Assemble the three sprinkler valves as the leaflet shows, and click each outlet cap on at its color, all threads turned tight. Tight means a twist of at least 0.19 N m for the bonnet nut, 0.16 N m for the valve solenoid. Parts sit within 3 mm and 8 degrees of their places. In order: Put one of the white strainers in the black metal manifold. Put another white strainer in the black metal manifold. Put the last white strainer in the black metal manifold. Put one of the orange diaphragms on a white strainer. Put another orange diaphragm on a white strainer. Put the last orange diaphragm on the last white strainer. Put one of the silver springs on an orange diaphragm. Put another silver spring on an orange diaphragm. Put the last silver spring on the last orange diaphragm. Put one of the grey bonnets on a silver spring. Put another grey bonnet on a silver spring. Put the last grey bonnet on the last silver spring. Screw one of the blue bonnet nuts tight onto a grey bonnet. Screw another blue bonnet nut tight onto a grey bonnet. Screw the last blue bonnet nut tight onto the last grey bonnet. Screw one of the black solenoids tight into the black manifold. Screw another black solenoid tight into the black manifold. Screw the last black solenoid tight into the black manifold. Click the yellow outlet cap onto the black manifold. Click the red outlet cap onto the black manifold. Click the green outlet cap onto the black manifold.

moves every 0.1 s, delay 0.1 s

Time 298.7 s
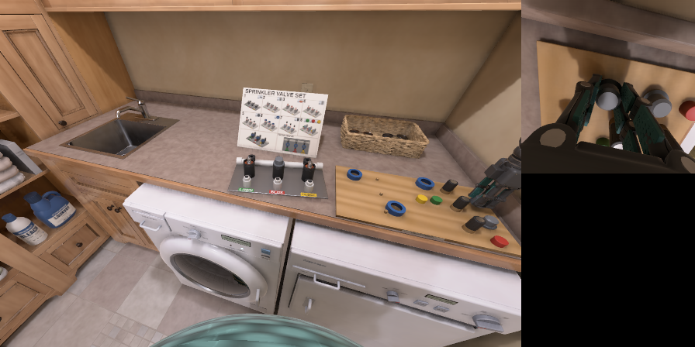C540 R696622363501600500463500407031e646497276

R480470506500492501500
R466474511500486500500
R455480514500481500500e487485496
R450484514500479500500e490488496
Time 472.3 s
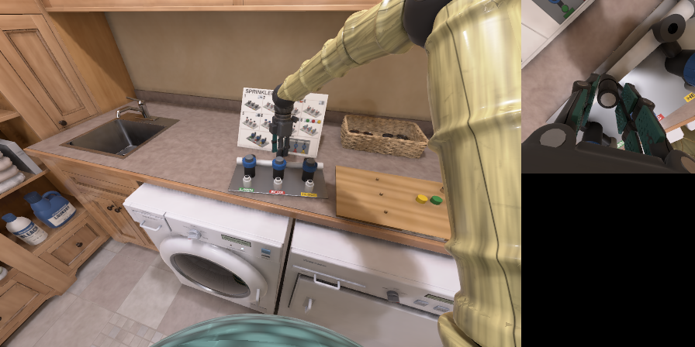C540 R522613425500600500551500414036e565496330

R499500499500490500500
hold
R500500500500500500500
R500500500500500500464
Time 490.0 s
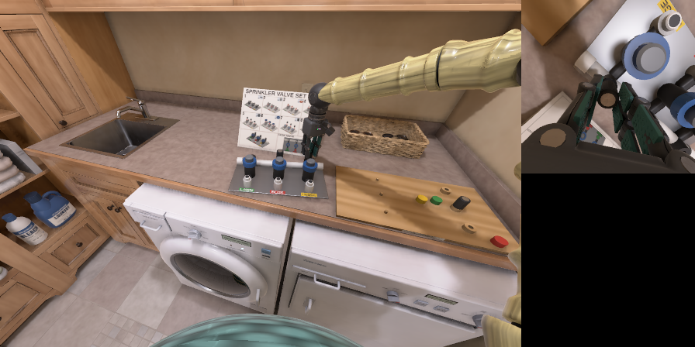C540 R553612421500600500405500468027e610509325

R501503500499539500500
R501503500499550500500
R500503500499555500500
R501503500500556500500
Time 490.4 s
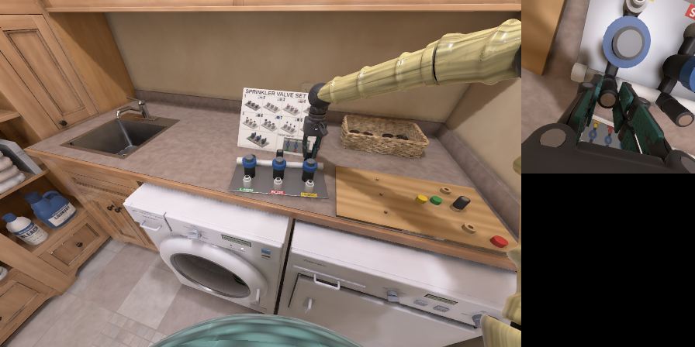C540 R553612421500600500402500519027e605505325

R501503500499556499500
R501503500499556499500
R501503500499556499500e471485498
R501503499499556499500
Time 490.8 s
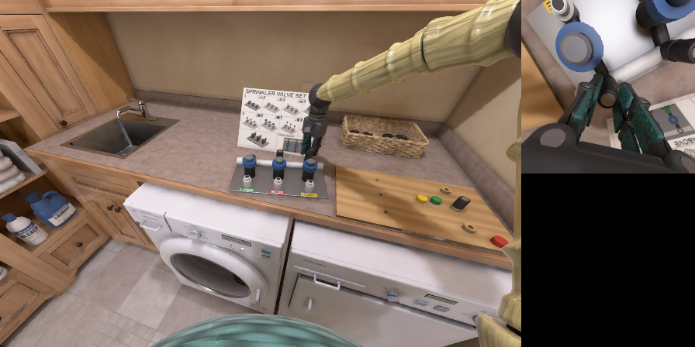C540 R553612421499600500448499585027e594497324

R501503499499555499500
R501503499499555499500
R501503499498556499500
R501504499498556499500
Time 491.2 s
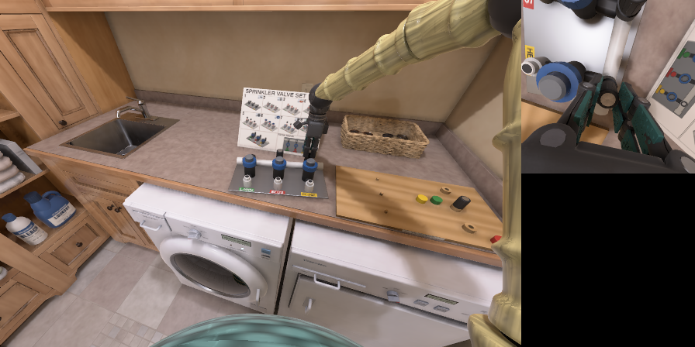C540 R553612421499600501537499593027e577489322

R501504499498556499500
R501504499498556499500
R501504499498556499500
R501504499498556499500
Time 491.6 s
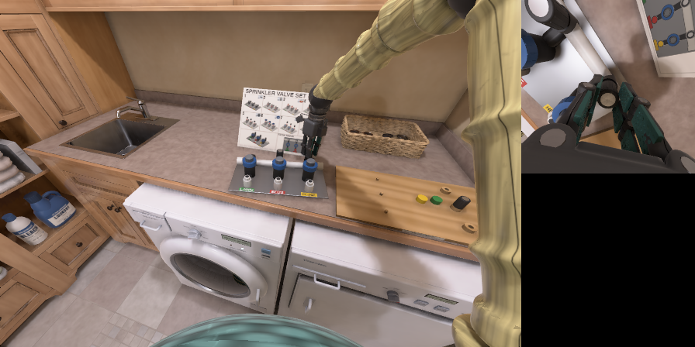C540 R553612421499600501593500536027e559486322

R501504499499556500500
R501504499499556500500
R501504499499556499500
R501504499499555499500
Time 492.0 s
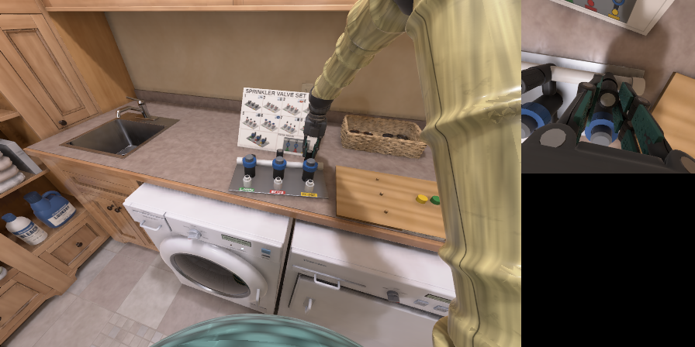C540 R553612421499600501589501455027e542487322

R501504499499552499500
R501504499498549500500e473509503
R501504499498547500500e487506503
R501504499499546499500e496503502
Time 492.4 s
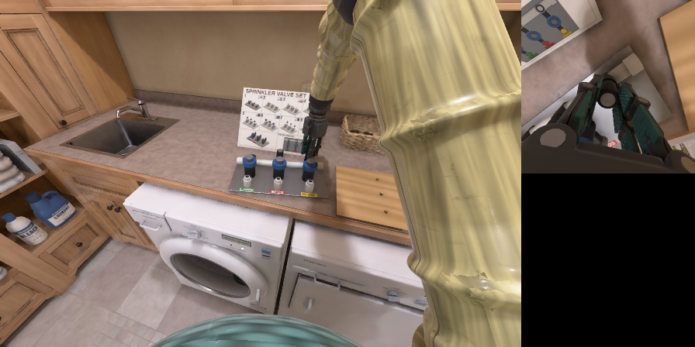C540 R554612421499600501542501409027e533489322

R501504499499546499500e499502502
R501504499498547500500e500503502
R501504499498547500500e496504503
R501504499498547500500e496504503
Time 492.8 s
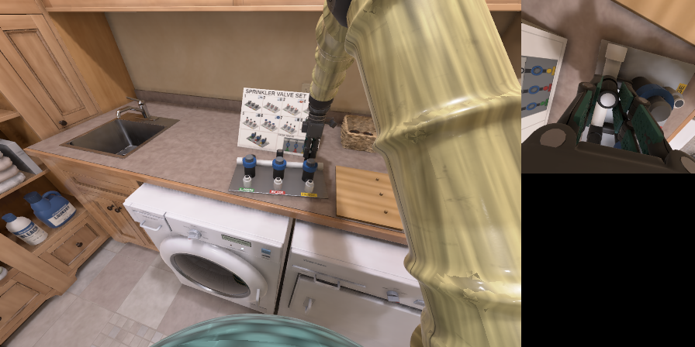C540 R553612421500600501475501403027e531489322

R501504499499547500500e499503503
R502504499499546500500e503502502
R502504499498546500500e504502503
R502504499498545501500e504502503
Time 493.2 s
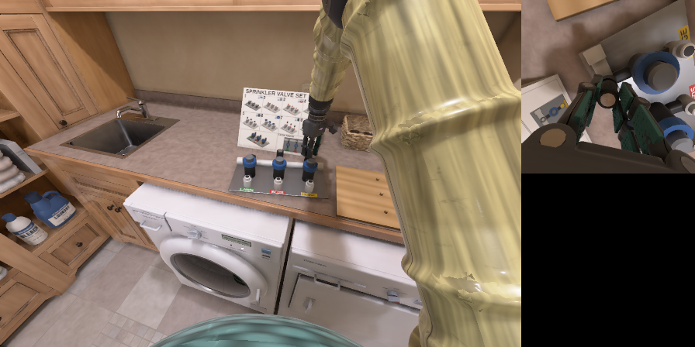C540 R554612421500600501415501448027e531490322

R502504499499538501500e503502502
R502504499499529500500e504501502
R502504499499516500500
hold
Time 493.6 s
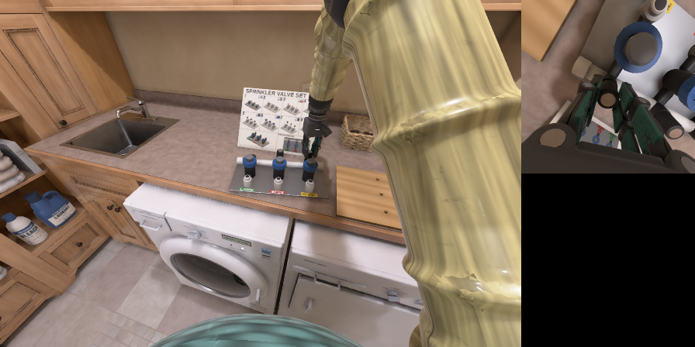C540 R554612421500600501400500495027e531490322

hold
R503504499499501500510
R503504499499501500509
R502504499
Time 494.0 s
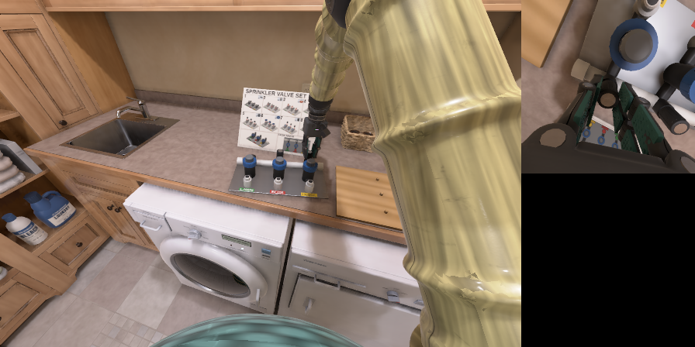C540 R553612421500600501400500497027e531490322

hold
R499499500500498500500
R499499500500488500500
R500499500500476500500
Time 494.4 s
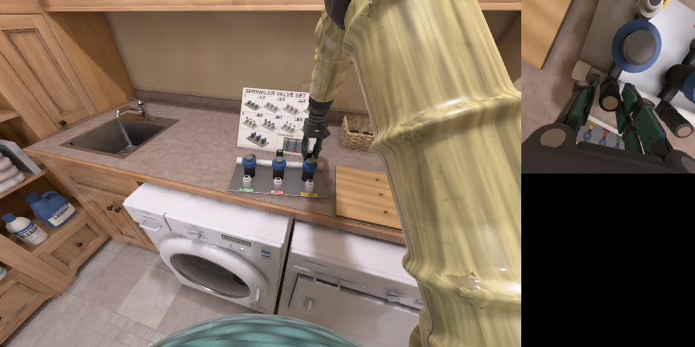C540 R554613421500600500400500494036e533490323

R501499500500462500500
R500500500500451501500e538493500
R499499500500446501500
R500499500500445500500
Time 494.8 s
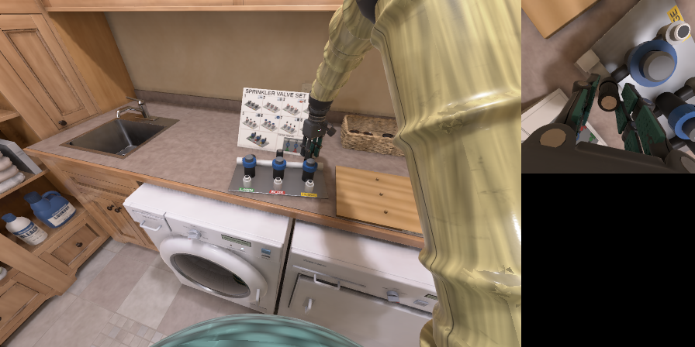C540 R554613421500600500416500446036e542488322

R499499500501445500500e542498500
R499500500500445501500
R500500500500445501500
R500500500500445501500
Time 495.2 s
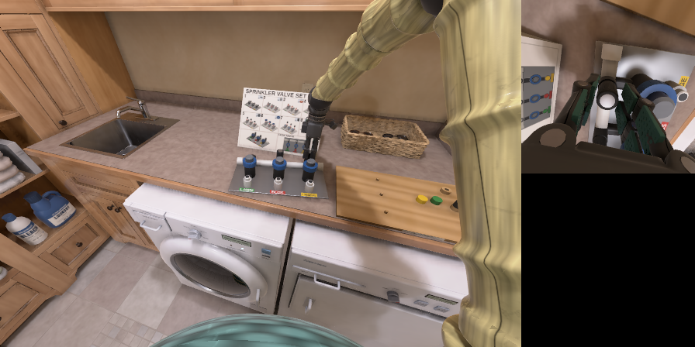C540 R554613421500600500483500401036e560487323

R500499499500445500500e541507501
R500499499500446500500
R500500500500446501500
R499500500500445501500
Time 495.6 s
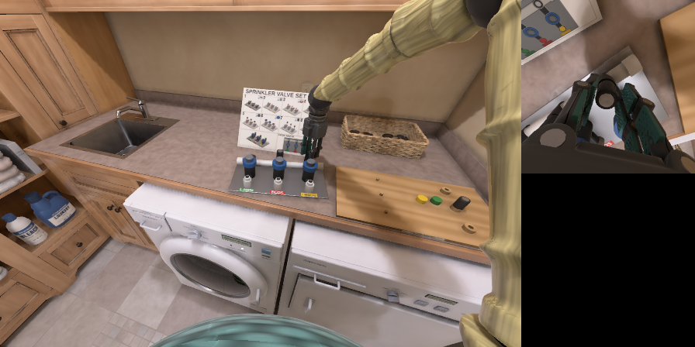C540 R554613421501600500561500421036e576490323

R499500500500445500500e537516502
R499500500501445500500
R500500500500445501500
R500500500500445501500
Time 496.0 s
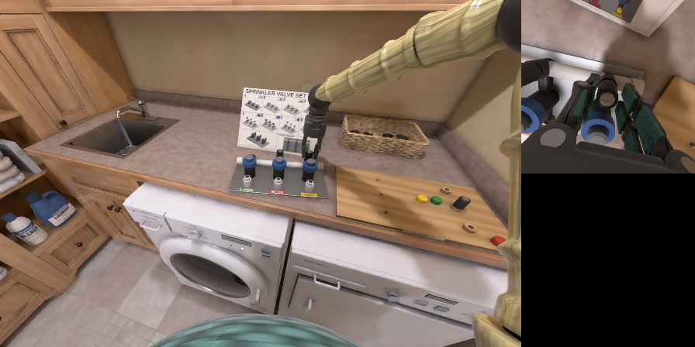C540 R553613421500600500600500502036e595498324

R499499500500445500500e529519502
R499500499500445500500
R500500500500445500500
R500500500500445501500e523520502
